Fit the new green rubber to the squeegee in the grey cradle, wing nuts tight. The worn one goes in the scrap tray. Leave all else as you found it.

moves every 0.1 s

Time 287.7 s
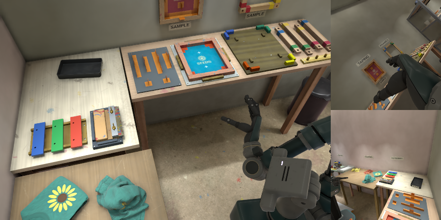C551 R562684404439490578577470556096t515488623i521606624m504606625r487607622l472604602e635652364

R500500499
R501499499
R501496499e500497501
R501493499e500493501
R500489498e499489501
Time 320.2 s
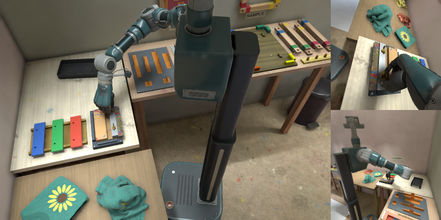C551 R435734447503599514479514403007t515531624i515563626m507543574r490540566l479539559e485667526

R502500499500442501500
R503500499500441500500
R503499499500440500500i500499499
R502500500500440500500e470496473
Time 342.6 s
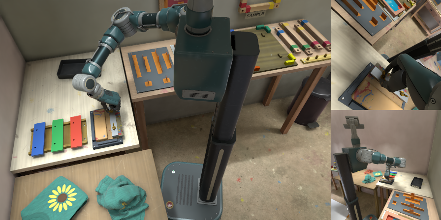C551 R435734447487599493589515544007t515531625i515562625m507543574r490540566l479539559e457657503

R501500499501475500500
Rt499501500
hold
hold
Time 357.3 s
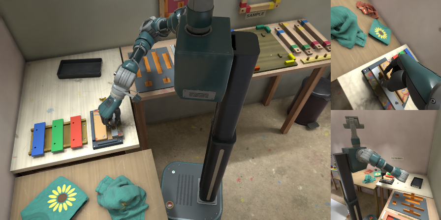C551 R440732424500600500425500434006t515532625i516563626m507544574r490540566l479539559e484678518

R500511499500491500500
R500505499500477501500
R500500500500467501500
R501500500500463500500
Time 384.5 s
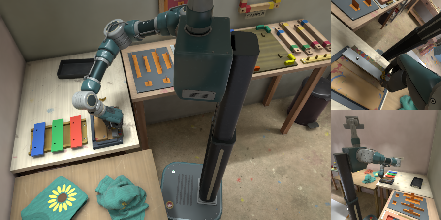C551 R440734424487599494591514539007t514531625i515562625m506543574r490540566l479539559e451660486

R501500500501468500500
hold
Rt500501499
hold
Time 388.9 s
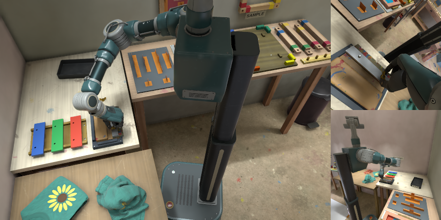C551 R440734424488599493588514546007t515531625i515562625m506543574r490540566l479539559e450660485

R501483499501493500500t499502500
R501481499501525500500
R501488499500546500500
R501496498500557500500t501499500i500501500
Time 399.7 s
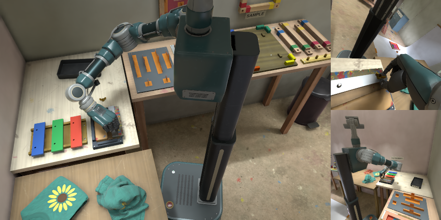C551 R440734421511599494590487458009t515530625i516564625m506543574r490540566l479539559e456668492

hold
Rt500504500i500497500
Rt500506500i500495500
Rt500506500i500495500
Rt500505500i501495500
Rt500505500i501495500
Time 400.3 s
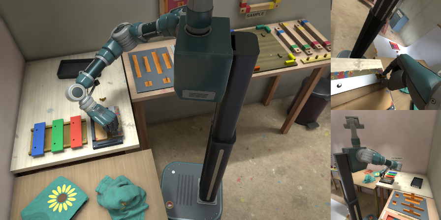C551 R439734421511599494590487458000t515536625i516558626m506543574r490540566l479539559e456668492

Rt500505500i501495500
Rt500501500i500494500
Rt500504498i500496498
Rt501510496i501492496m500500498r500500498l500500498
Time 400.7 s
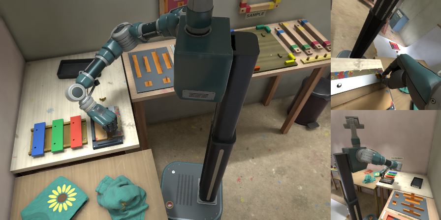C551 R439734421511599494590487458000t515537625i516554626m506543574r490540566l479539559e456668492

Rt501512496i501492496m500500497r500500497
Rm500500497l501500497
Rt502509497m500500497r500500497
Rm500500497r500500497l501501498
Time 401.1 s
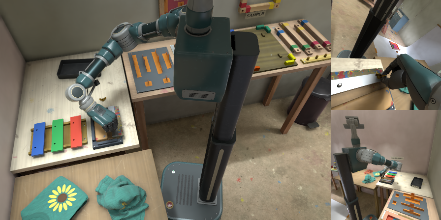C551 R439734421511599494590487458000t514540624i516554625m506543571r490540563l479539557e456668492

Rm500500497l500500498
Rm500500497r500500497l500500498
R501499499
R501495499m500500497r500501497l500501498
R501492499
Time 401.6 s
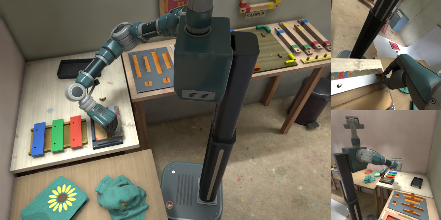C551 R439733421511599494590487458000t515539624i516554625m506544566r491541558l479540553e456667492

hold
Rm500501498r499501498l500501498
hold
hold
R500490502t501509497m500501499r500502499
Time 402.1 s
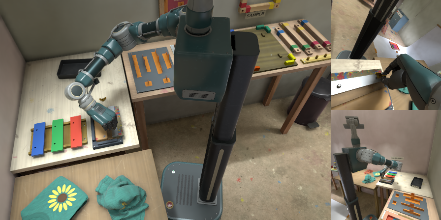C551 R439732421511599494590487458000t515539624i516554625m506545564r490542556l478541551e456667492

R499482506501503500500e499489510
R493484520500509501500e505488523
R487493534500516500500e513492533
R483499544500520500500t501510497i502491497e519495538
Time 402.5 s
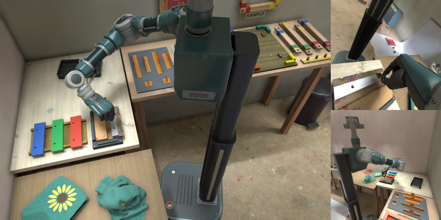C551 R436727430510599493582488445000t515539624i516554625m506545563r490543556l478541551e458663501

R483501545500521500500t501509497i501492497
R483502545500521500500
R483502544500520500500
R483502544501520500500
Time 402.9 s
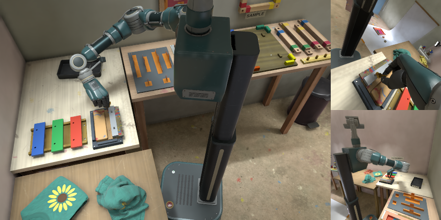C551 R429728449508599490563488423000t515540624i516554625m506545563r490543556l478541551e468662515

R483501544501520500500e520494524
R483501544500521500500e519493522
R483501545500521500500e518494519
R484502545500521500500e518495517
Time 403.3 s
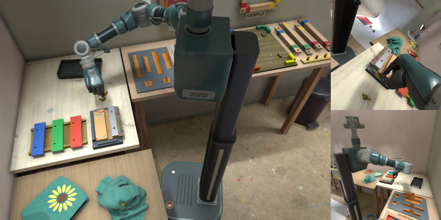C551 R422728466505599489541487410000t515540624i516554625m506545563r490543556l478541551e476659524

R483502544500520501500
R484502542501519501500
R485503539501518500500
R488507532500515500500
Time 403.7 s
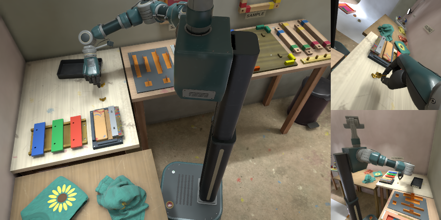C551 R415730485502599488513488402000t515540624i516554625m506545563r490543556l478541551e482658529

R491512524500512500500
R495519514500508500500t501510497i502490497
R497524507t501509497i502491497
R499525502501501501500
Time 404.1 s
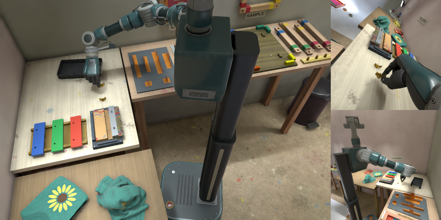C551 R413737491501599487503487401000t515540624i517554625m506545563r490543556l478541551e482662527

R501521500
R501515499e495505494
R502510499500500500500
R501507499
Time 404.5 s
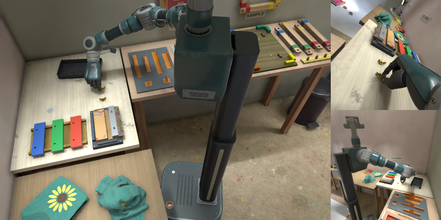C551 R413744491500599488503488401000t515540624i517554625m506545563r490543556l478541551e481664525

R501508498
R501508498
R501507498
hold
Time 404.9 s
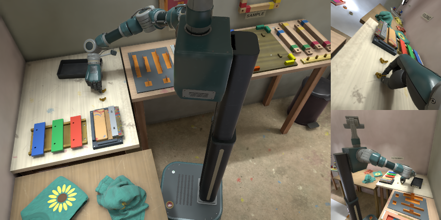C551 R413747491500599488503488401000t515540624i517554625m506545563r490543556l478541551e480666524

R501501499
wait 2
Rt501507497i501493497
Rt500502499i500498499
Rt500499500i500501500
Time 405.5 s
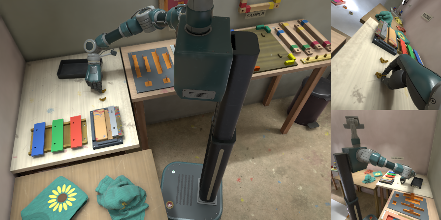C551 R413748491500599488503488401000t515540624i517554625m506545563r490543556l478541551e480667523

Rt500499500i500501500
Rt500498500i500501500
Rt500497500i500502500
Rt500494501i500504500
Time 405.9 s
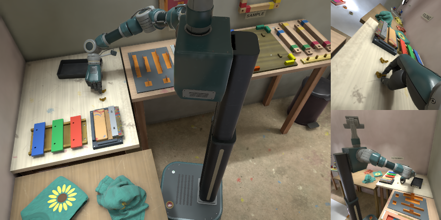C551 R413748491500599488503488401000t515539623i517556626m506545563r490543556l478541551e480667523

Rt500494501
Rt500494501
Rt500494501
Rt500494501
hold
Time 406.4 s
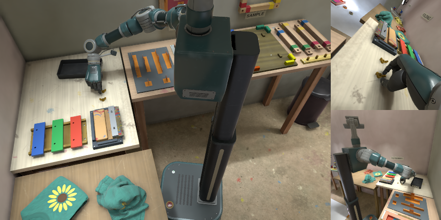C551 R413747491500599488503488401004t515534624i517560626m506545563r490543556l478541551e480666523

Rt500495501
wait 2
R501490500t500488501i499506500m500498503r500498504l500500503
R501478499500501500500t500480501i498512500m500499504l500499503
R503462495500503499500i498514500m500500506r500498507l501498506
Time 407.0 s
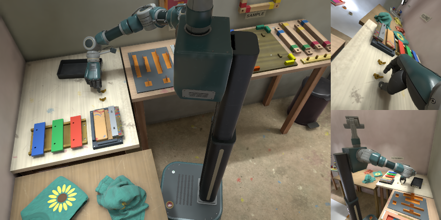C551 R413742491500599488502488401021t515520625i516568626m506544566r490541559l478541553e481665525

R506455489499506498500t500494500m500500506r500500504l500499504e513478519
R509462481498512496500m500500506r500500504l500500503
R512476475498517495500t500502500m500499505l500500502
R514489471498519494500r500500502
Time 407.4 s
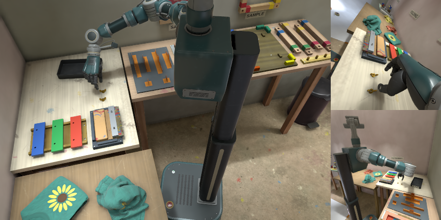C551 R416729483503599486483487402027t515517625i515575626m506544573r490541564l478540558e488658533

R513495471498519494500r500500502
R514498471497520493500l501500501
R514499471497520494500r500499501
R514498471497520494500
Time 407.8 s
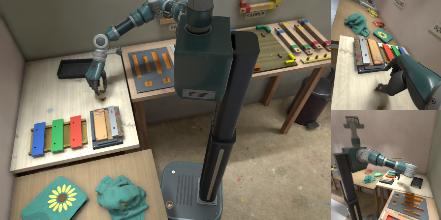C551 R421728472507598481456486411027t515518625i515575626m506543574r490541566l479540559e494656536

R514499471498519494500e505492505
R513499472498519494500
R513499472498519494500
R514498471498520494500
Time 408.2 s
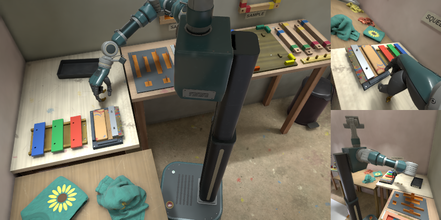C551 R427728461510597476433488426027t515518625i515575626m506543574r490540566l479540559e495653537

R514498471498519494500e499499500
R514498471497519494500e503509499
R515499471497519493500e506518497
R515499471498520493500
